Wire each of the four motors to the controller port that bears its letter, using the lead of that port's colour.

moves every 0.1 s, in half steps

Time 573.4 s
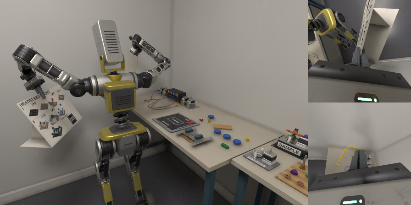C518 R463532674493558581565441548003e521547637 L324588539548586480413549505003e338518495

hold
hold
hold
hold
hold
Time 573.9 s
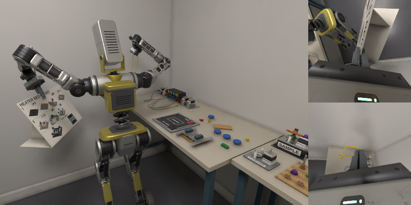C518 R463532674493558581565441548003e521547637 L324588539548586480413549505003e338518495

R502518500496500501500e512500492
R502538498489500502500e523506489
R507560497483500502500e532510483
R505576495479498504500e532518483
R506592491474500505500e534530485
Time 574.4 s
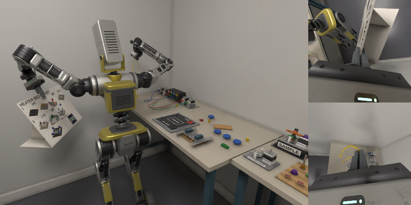C518 R464544674491566575566448554003e527550634 L324588539548586480413549505003e338518495

R507604485471500504500
R507606477467500501500
R507604469465500501500
R506602462467500499500
R506600454468500497500
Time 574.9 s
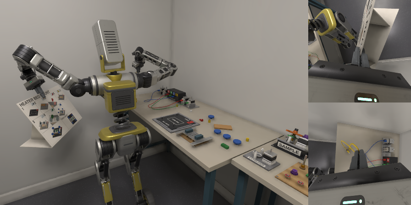C518 R465572667491585552567466566003e534559630 L324588539548586480413549505003e338518495

R506596446466500495500
R505592442467500493500
R505590440467500493500
R505590440469500491500
R505590440469500491500
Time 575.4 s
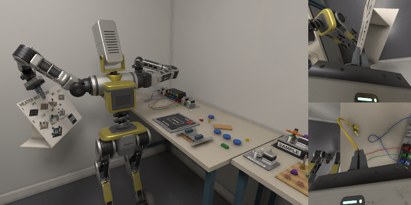C518 R466598652496597525565483574003e537564628 L324588539548586480413549505003e338518495

R503590439469500491500
R503588439471500492500e500514500
R501588439473498494500e500514502
R503588441475498492500
R504586446479500491500
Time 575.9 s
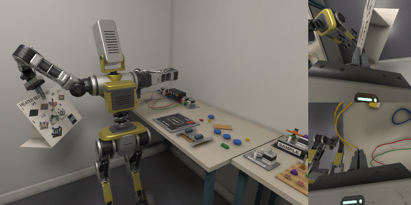C518 R467622635504600499564498577003e537569628 L324588539548586480413549505003e338518495

R501570459485500493500
R500554471491500494500
R500538482497500495500
R501530488499502496500
R502522492
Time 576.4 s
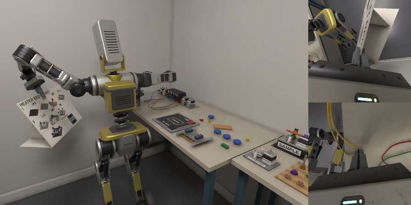C518 R467636628510599491565501576003e534574631 L324588539548586480413549505003e338518495

R501514496500500498515
hold
hold
R500500500
hold
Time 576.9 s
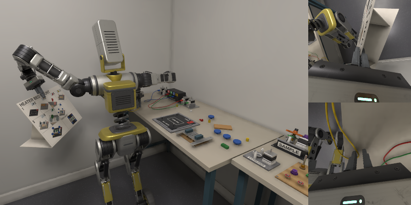C518 R467638627511599491565500576018e533575631 L324588539548586480413549505003e338518495

hold
hold
hold
R497500495
R493502492
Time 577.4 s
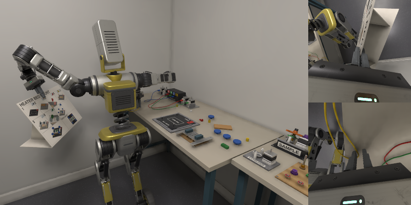C518 R467638626511599491565500576018e533575631 L324588539548586480413549505003e338518495

R495506493
R498510498
hold
hold
hold
R500500500500502500482
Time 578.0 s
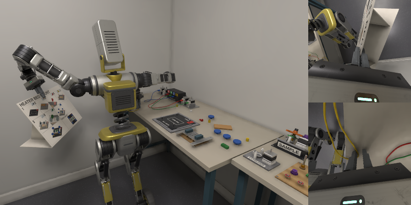C518 R466639626511599491565500576018e532576632 L324588539548586480413549505003e338518495

hold
R500500500500500500500
hold
hold
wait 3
R500502498
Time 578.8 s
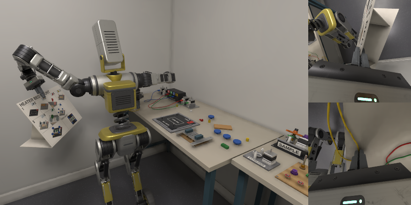C518 R466639626511599491565500576003e532576632 L324588539548586480413549505003e338518495

hold
hold
hold
R502482500500502500500
R507464504502508502500
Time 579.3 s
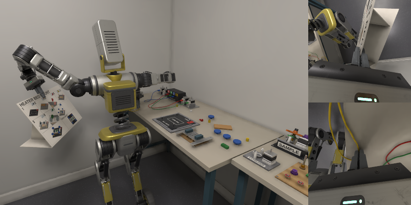C518 R467637626510599491566500575003e532575632 L324588539548586480413549505003e338518495

R521454507502516502500
R533454507502522500500
R545468510502530498500
R553486512500536498500
R553508510498538500500
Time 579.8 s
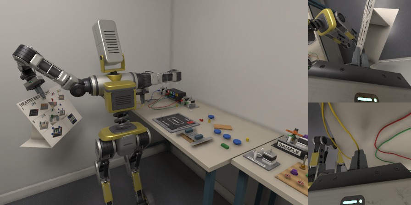C518 R477629628507599490583500556003e543570622 L324588539548586480413549505003e338518495

R547526508498536500500
R536538506498528500500
R524540503498520500500
R514536501500512500500
R508528500500508500500
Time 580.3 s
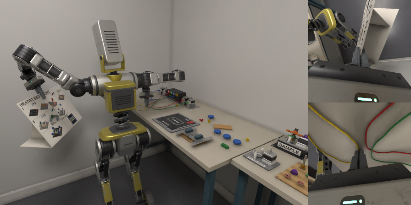C518 R485639629505599487593500538003e549569613 L324588539548586480413549505003e338518495

R504516501
R500506500
hold
hold
hold
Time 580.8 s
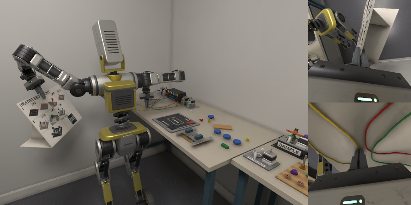C518 R485640629505599487593500537003e549569613 L324588539548586480413549505003e338518495

hold
hold
hold
hold
hold
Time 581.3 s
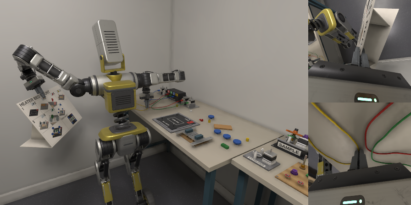C518 R485640629505599487593500537003e549569613 L324588539548586480413549505003e338518495

R500500500500500500514
hold
hold
R500486502
R500466502502498500500
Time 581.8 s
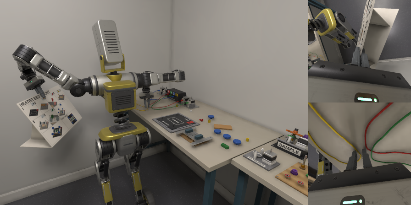C518 R485638629505599487593500537017e549569613 L324588539548586480413549505003e338518495

R495448505504490501500
R492438508503484503517
R486440515507476504500
R483448521509468504500
R480460524511464505500
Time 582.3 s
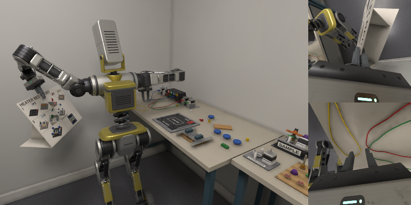C518 R482623633504600495583500556034e548568614 L324588539548586480413549505003e338518495

R480470526511464505500
R480476524512464503500
R480482524512464503500
R478486524512464503500
R480486524512466501500
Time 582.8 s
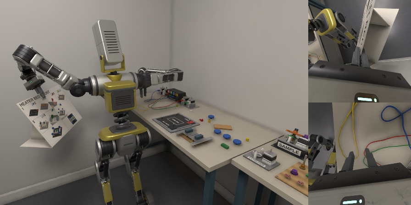C518 R476617640501600507560494580034e546568618 L324588539548586480413549505003e338518495

R480488524510466500500
R480490526511464498500
R480490526511464498500
R482490527511464496500
R482490527509464496500e488496518
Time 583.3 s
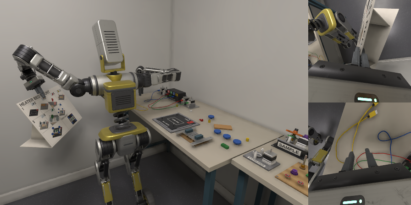C518 R471614647500599517530484594034e542568623 L324588539548586480413549505003e338518495

R482492527509464496500e486496517
R482492527507464495500e486498517
R484492527508464493500e484500517
R484492527508464493500e484498515
R484496527506464493500
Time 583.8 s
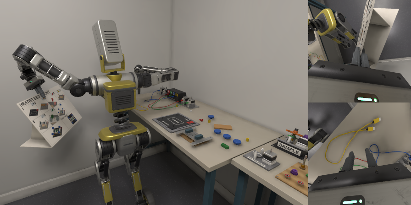C518 R466612654498597523496477597034e538568627 L324588539548586480413549505003e338518495

R483496529506464491500
R483496529506464491500
R485496530504464491500
R485498530504464491500
R485500530504464491500
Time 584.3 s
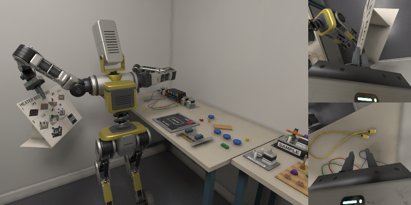C518 R462611662499596527462475589034e533568632 L324588539548586480413549505003e338518495

R485500530504464491500
R485500530505464489500
R484500527505464489500
R484502527505464489500
R485504530505464487500
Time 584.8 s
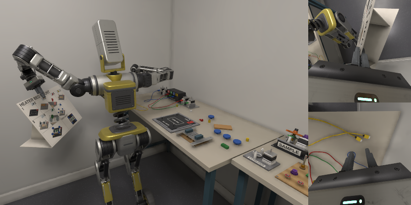C518 R458612670499595530432477570034e528569636 L324588539548586480413549505003e338518495

R486506528503466486500
R486506528503466486500e481494514
R486506528505466487500
R486508528505466487500
R484510527505466487500
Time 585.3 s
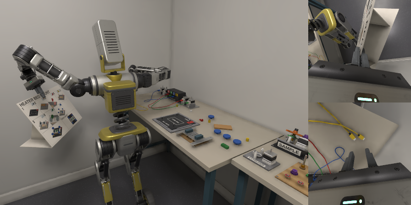C518 R454614677501594534411486544034e523568639 L324588539548586480413549505003e338518495

R484514525505466485500
R486516526505466485500
R486520528503466484500
R487524524503470486500
R490528518503476488500
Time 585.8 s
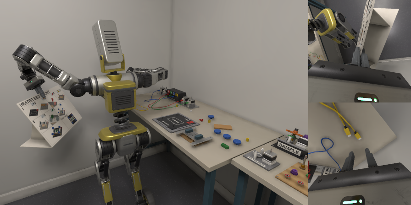C518 R450619684504593538401498515034e518569642 L324588539548586480413549505003e338518495

R494530511503484495500
R497528505501492496500
R500516502
R500506502
hold
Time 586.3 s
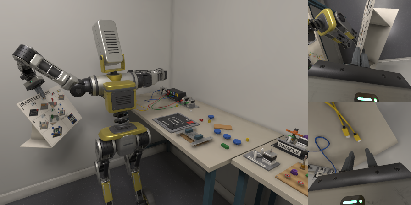C518 R449624685504592539400500510034e516571643 L324588539548586480413549505003e338518495

hold
hold
R499508496500492500488
R500518492498484502500
R501530486496474501500
R501540484496468499500
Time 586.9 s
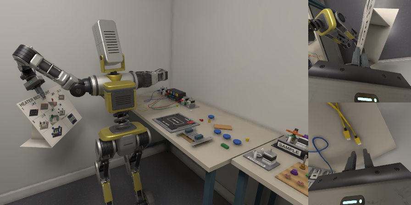C518 R449627684499593537400500499022e518572641 L324588539548586480413549505003e338518495

R501544488496476499500
R499542494498488502500
R498536498
R500530500500498500500
R500520500
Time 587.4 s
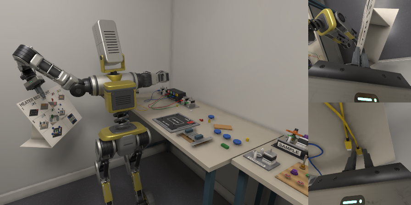C518 R449638682495593535401500486022e520576640 L324588539548586480413549505003e338518495

R500512500
R500504500
hold
R500500500500500500478
hold
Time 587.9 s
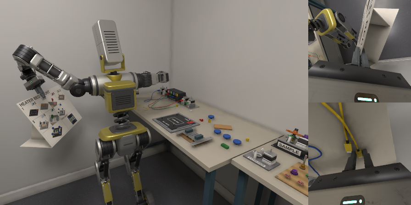C518 R449639682495593535401500486018e520576640 L324588539548586480413549505003e338518495

hold
hold
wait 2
R502482498
R505464495500502500500
R511444496500504500500
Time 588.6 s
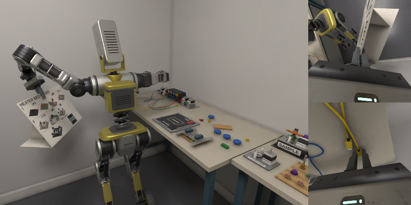C518 R450636682495593536401500487015e521575640 L324588539548586480413549505003e338518495

R521436498498508500500
R540428503496518501500
R559428509496526501500
R574440516496532501500
R580456520496536501500e536480477
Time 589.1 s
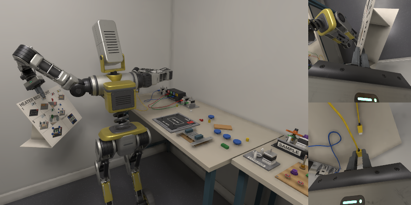C518 R462618683500594533400499505015e528569636 L324588539548586480413549505003e338518495

R585468515496536499500e537484473
R589474507496536499500e536490467
R591480497498536500500
R594484490498536500500
R598488481498536498500
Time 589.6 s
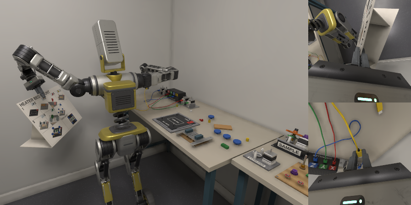C518 R486611684511595529407499538015e539567627 L324588539548586480413549505003e338518495

R600492473498536498500
R599496467501536496500
R598500462501536496500
R595504459501536496500
R589510456502536498500
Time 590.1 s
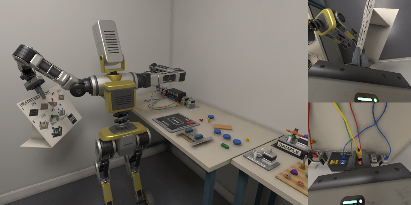C518 R512610675522595524425501566015e550567610 L324588539548586480413549505003e338518495

R580516454503536497500
R573522455503536497500
R570542460503532497500e520504445
R570558470502526498500e517504450
R558560486500516498500e511502468
